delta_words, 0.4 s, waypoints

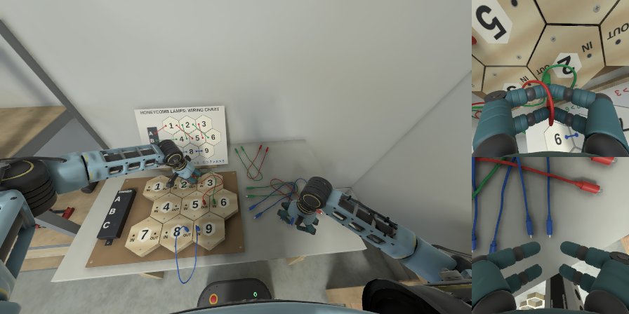R 221 612 215, -1 100 -2, 84 0 -54, 24, tips 19 -20 109, 19 20 109, -19 20 109, -19 -20 109. L -202 590 406, 7 97 23, -91 -3 42, 0, tips 19 4 110, 19 -6 111, -19 -9 109, -19 8 109. Base. Head -5 48. Camera 671, 0 74 67, 100 0 0

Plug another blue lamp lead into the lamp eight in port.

R right 0 open 1t500500500i500500500m500500500r500500500 L right 36 up 16 near 19 tipaway 0t500494495i500510492m500508495r500492495 B500500500
